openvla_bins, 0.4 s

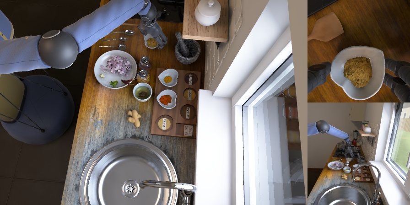R -5 -335 1468, 8 22 97, 79 58 -20, 91, tips 0 -60 177, 15 55 178, -15 53 178. Base. Camera 2214, 2 -35 -94

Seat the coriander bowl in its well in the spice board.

123 129 75 126 147 179 129 128 128 128 128 128 128 128 128 128 128 128 128
